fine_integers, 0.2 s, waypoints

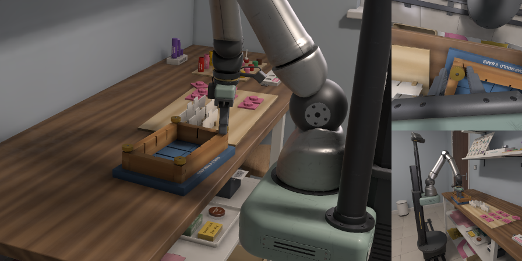R 320 -232 82, 0 0 -100, -26 96 0, 36. Base. Camera -169 1185 639, 35 -87 -36, -92 -38 4
31989,-23231,8230,4174,-31134,-8,3618,0,0,0

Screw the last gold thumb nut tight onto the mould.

31943,-23154,8224,11376,-29265,-7,3618,-1,-8,0
